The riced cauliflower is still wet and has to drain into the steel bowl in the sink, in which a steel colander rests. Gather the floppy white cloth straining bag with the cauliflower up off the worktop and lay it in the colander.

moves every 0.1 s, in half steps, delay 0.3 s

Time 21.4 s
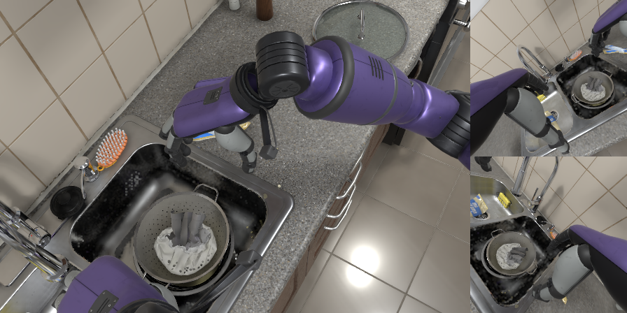C558 R470712379500600500403500523125t527506717i537657720m507657719r478659713l452661689e605702386 L448686291500600500584500446168t526519716i537318718m507317719r478316713l451319680e429642164

hold
hold
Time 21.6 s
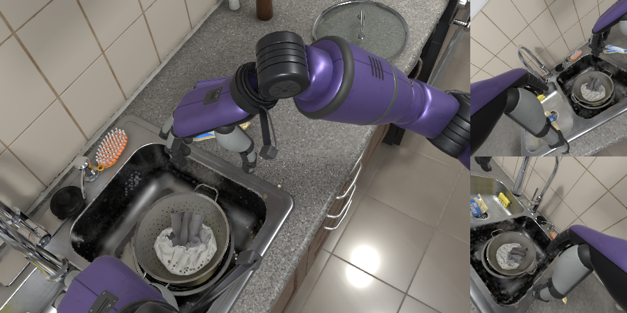C558 R470712379500600500403500523125t527506717i537657720m507657719r478659713l452661689e605702386 L448686291500600500584500446168t526519716i537318718m507317719r478316713l451319680e429642164

hold
hold
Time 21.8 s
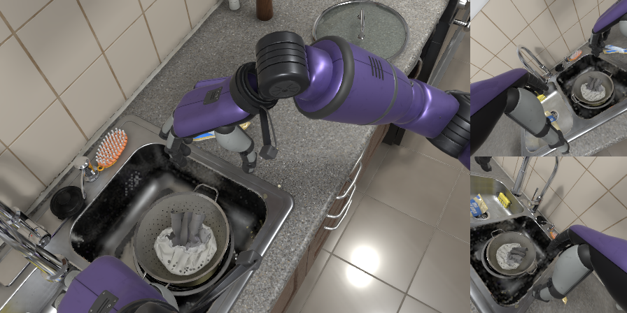C558 R470712379500600500403500523125t527506717i537657720m507657719r478659713l452661689e605702386 L448686291500600500584500446168t526519716i537318718m507317719r478316713l451319680e429642164

hold
hold
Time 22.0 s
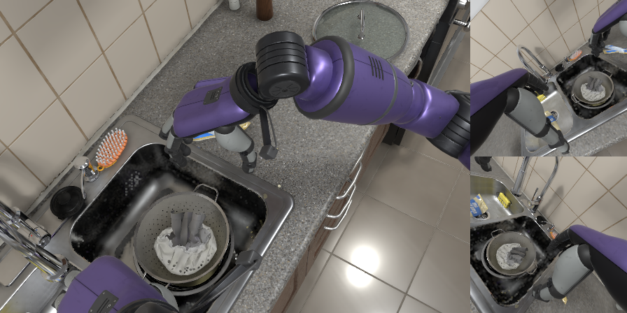C558 R470712379500600500403500523125t527506717i537657720m507657719r478659713l452661689e605702386 L448686291500600500584500446168t526519716i537318718m507317719r478316713l451319680e429642164

hold
hold
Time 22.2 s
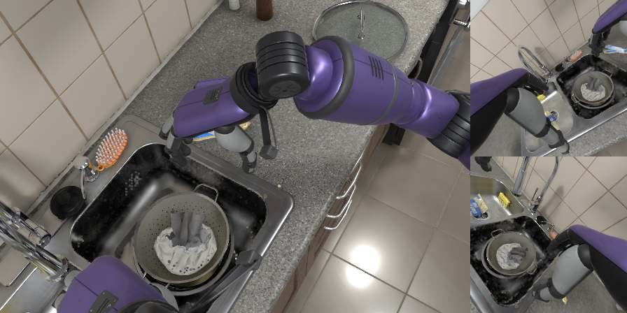C558 R470712379500600500403500523125t527506717i537657720m507657719r478659713l452661689e605702386 L448686291500600500584500446168t526519716i537318718m507317719r478316713l451319680e429642164

hold
hold
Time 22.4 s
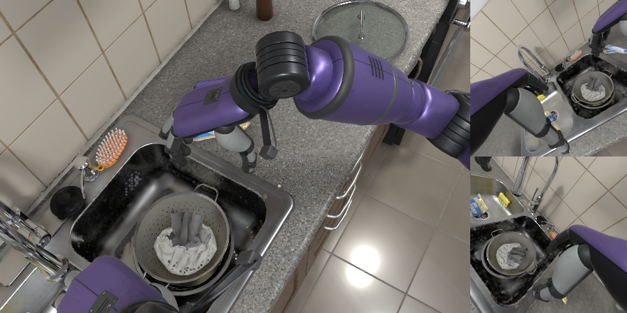C558 R470712379500600500403500523125t527506717i537657720m507657719r478659713l452661689e605702386 L448686291500600500584500446168t526519716i537318718m507317719r478316713l451319680e429642164

hold
hold
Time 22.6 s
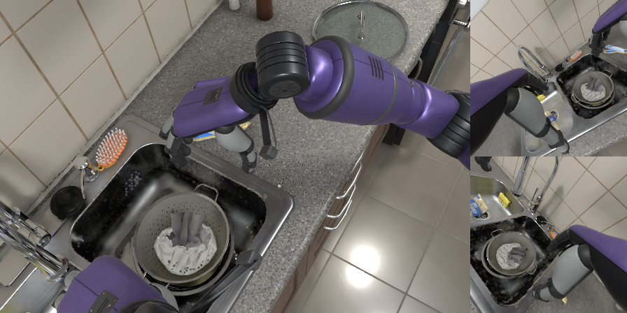C558 R470712379500600500403500523125t527506717i537657720m507657719r478659713l452661689e605702386 L448686291500600500584500446168t526519716i537318718m507317719r478316713l451319680e429642164

hold
hold
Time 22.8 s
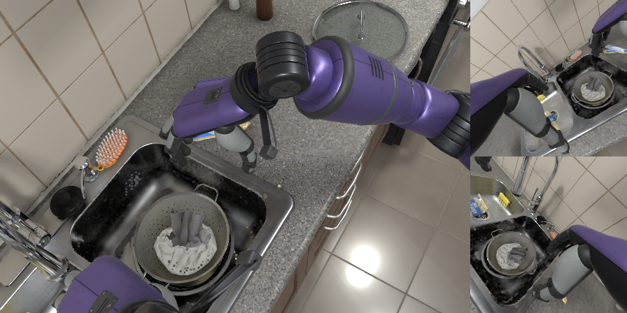C558 R470712379500600500403500523125t527506717i537657720m507657719r478659713l452661689e605702386 L448686291500600500584500446168t526519716i537318718m507317719r478316713l451319680e429642164

hold
hold
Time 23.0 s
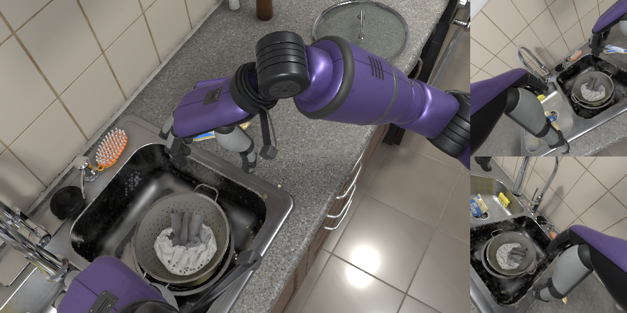C558 R470712379500600500403500523125t527506717i537657720m507657719r478659713l452661689e605702386 L448686291500600500584500446168t526519716i537318718m507317719r478316713l451319680e429642164

hold
hold
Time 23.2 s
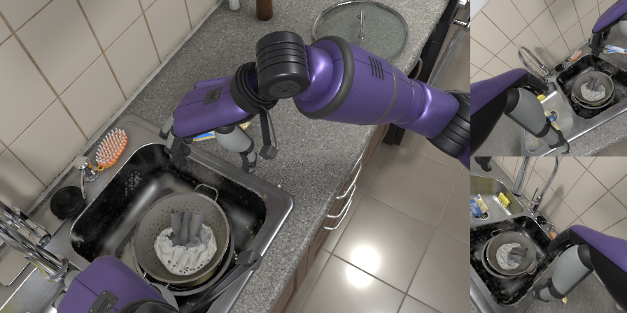C558 R470712379500600500403500523125t527506717i537657720m507657719r478659713l452661689e605702386 L448686291500600500584500446168t526519716i537318718m507317719r478316713l451319680e429642164

hold
hold
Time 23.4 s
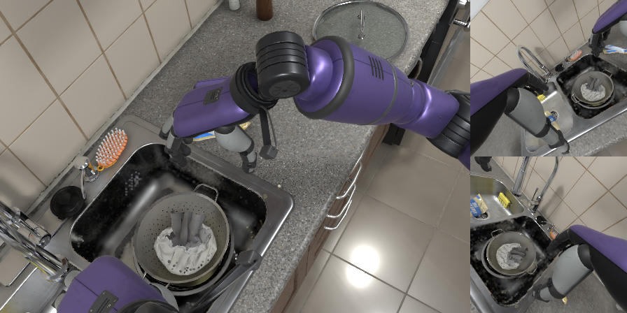C558 R470712379500600500403500523125t527506717i537657720m507657719r478659713l452661689e605702386 L448686291500600500584500446168t526519716i537318718m507317719r478316713l451319680e429642164

hold
hold
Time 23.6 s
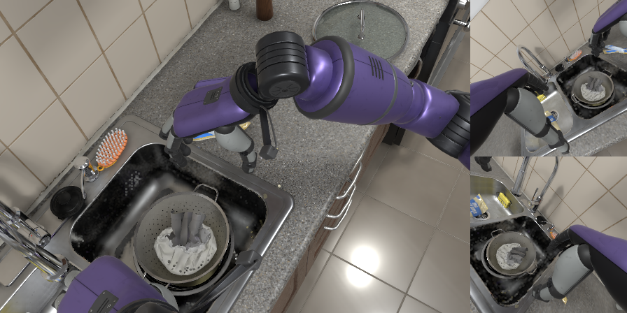C558 R470712379500600500403500523125t527506717i537657720m507657719r478659713l452661689e605702386 L448686291500600500584500446168t526519716i537318718m507317719r478316713l451319680e429642164

hold
hold
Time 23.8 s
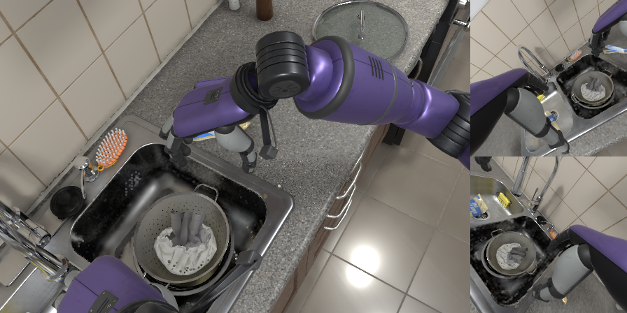C558 R470712379500600500403500523125t527506717i537657720m507657719r478659713l452661689e605702386 L448686291500600500584500446168t526519716i537318718m507317719r478316713l451319680e429642164

hold
hold
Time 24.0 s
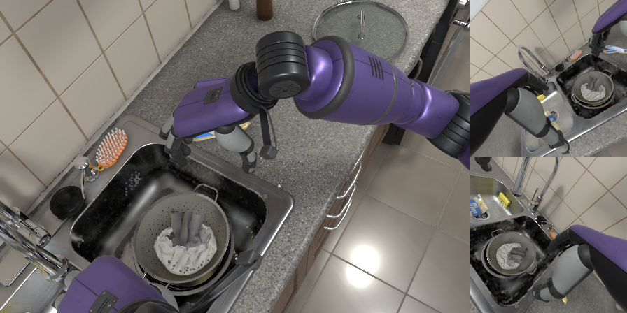C558 R470712379500600500403500523125t527506717i537657720m507657719r478659713l452661689e605702386 L448686291500600500584500446168t526519716i537318718m507317719r478316713l451319680e429642164

hold
hold
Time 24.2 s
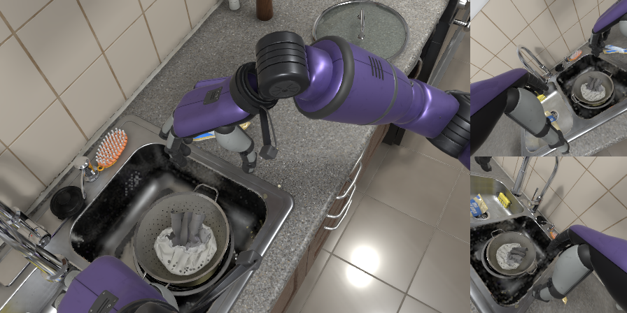C558 R470712379500600500403500523125t527506717i537657720m507657719r478659713l452661689e605702386 L448686291500600500584500446168t526519716i537318718m507317719r478316713l451319680e429642164

hold
hold
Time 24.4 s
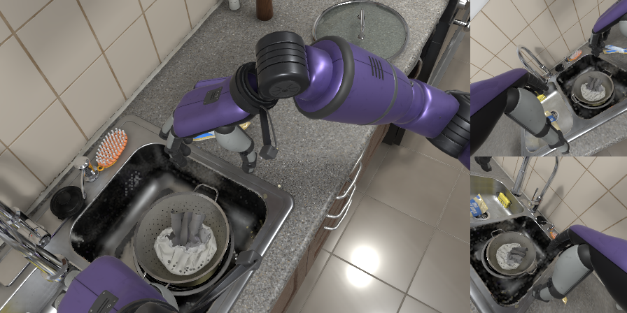C558 R470712379500600500403500523125t527506717i537657720m507657719r478659713l452661689e605702386 L448686291500600500584500446168t526519716i537318718m507317719r478316713l451319680e429642164

hold
hold
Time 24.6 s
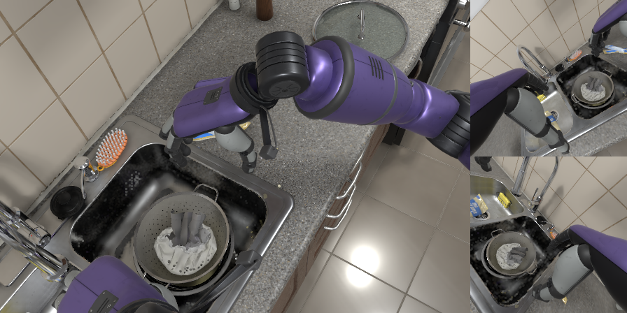C558 R470712379500600500403500523125t527506717i537657720m507657719r478659713l452661689e605702386 L448686291500600500584500446168t526519716i537318718m507317719r478316713l451319680e429642164

hold
hold
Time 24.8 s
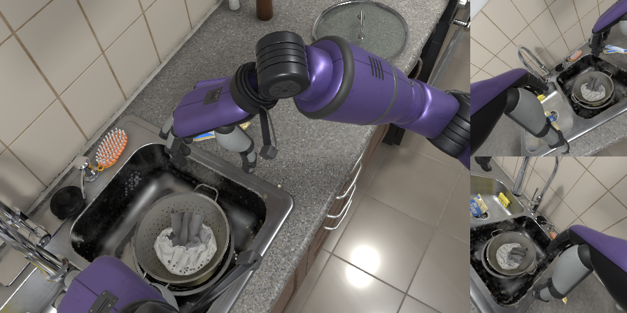C558 R470712379500600500403500523125t527506717i537657720m507657719r478659713l452661689e605702386 L448686291500600500584500446168t526519716i537318718m507317719r478316713l451319680e429642164

hold
hold
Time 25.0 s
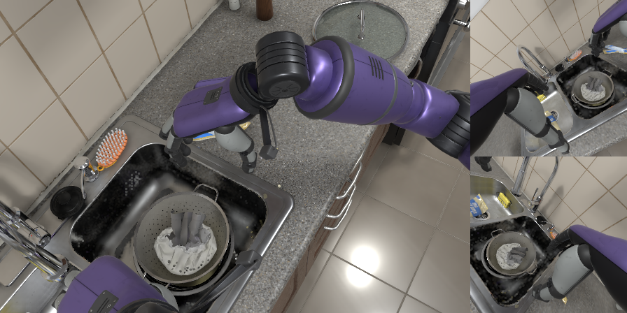C558 R470712379500600500403500523125t527506717i537657720m507657719r478659713l452661689e605702386 L448686291500600500584500446168t526519716i537318718m507317719r478316713l451319680e429642164

hold
hold
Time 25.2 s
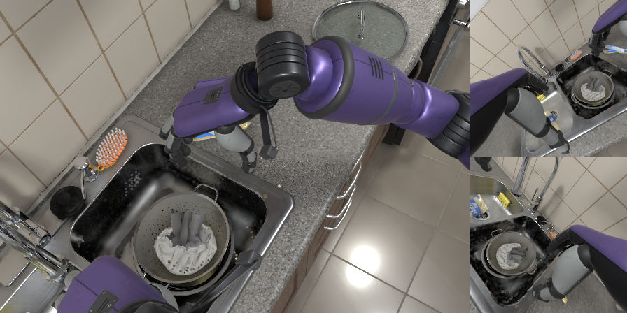C558 R470712379500600500403500523125t527506717i537657720m507657719r478659713l452661689e605702386 L448686291500600500584500446168t526519716i537318718m507317719r478316713l451319680e429642164

hold
hold
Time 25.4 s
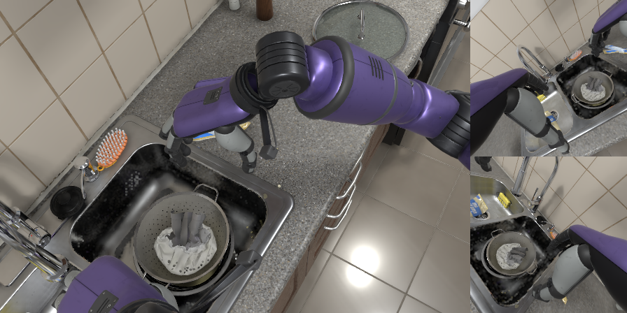C558 R470712379500600500403500523125t527506717i537657720m507657719r478659713l452661689e605702386 L448686291500600500584500446168t526519716i537318718m507317719r478316713l451319680e429642164

hold
hold
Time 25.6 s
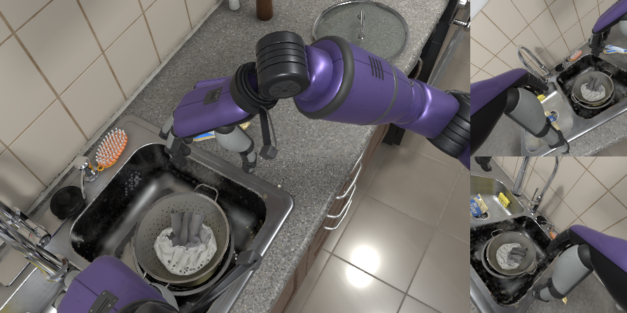C558 R470712379500600500403500523125t527506717i537657720m507657719r478659713l452661689e605702386 L448686291500600500584500446168t526519716i537318718m507317719r478316713l451319680e429642164

hold
hold
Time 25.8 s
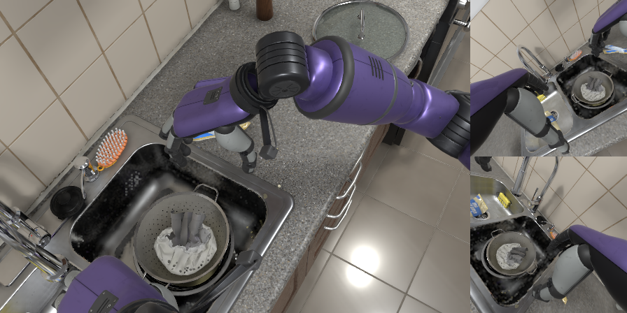C558 R470712379500600500403500523125t527506717i537657720m507657719r478659713l452661689e605702386 L448686291500600500584500446168t526519716i537318718m507317719r478316713l451319680e429642164

hold
hold
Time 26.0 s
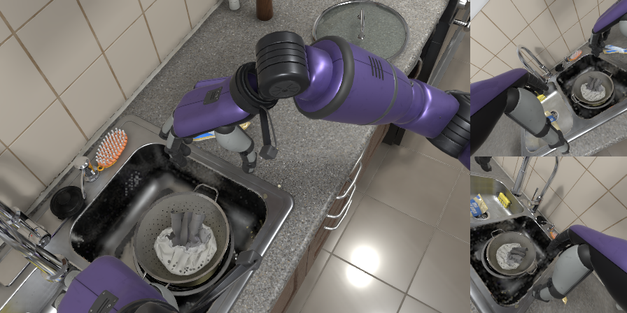C558 R470712379500600500403500523125t527506717i537657720m507657719r478659713l452661689e605702386 L448686291500600500584500446168t526519716i537318718m507317719r478316713l451319680e429642164

done
